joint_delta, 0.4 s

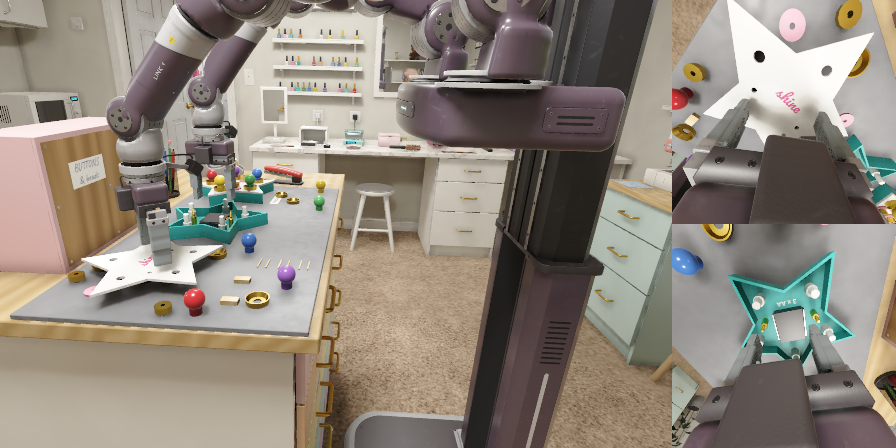R joints -9 63 18 62 0 37 -78, 552 -116 96, 0 -1 -100, 100 -5 0, 68. L joints -8 74 16 49 0 42 46, 577 120 63, 0 0 -100, 63 -78 0, 94. Torso joints 871. Base. Camera 226 734 348, 5 -94 -35, -100 -6 2

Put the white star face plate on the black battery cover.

R500501500499500500500500 L506539483466500513495499 B500500500
